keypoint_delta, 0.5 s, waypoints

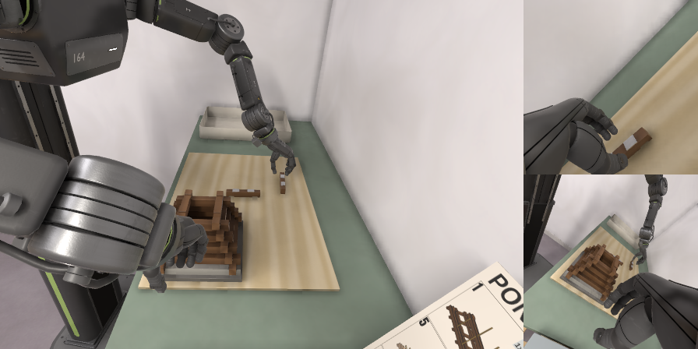R -101 314 255, 0 100 0, 13 0 99, 28, tips 13 19 105, 18 60 106, 3 59 105, -11 60 102, -23 61 92. L 102 481 820, 0 100 0, -100 0 2, 27, tips 12 -19 105, 17 -59 106, 3 -59 106, -11 -60 103, -23 -61 92. Base. Camera 556, 4 52 85, 100 -8 0

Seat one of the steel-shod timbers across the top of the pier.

R500500500501500504499500496t500501500i500500500m500500501r500500500l500499500 L510521518500501501500501501t500500500i500500500m500500500r500500500l500500500 B500500500
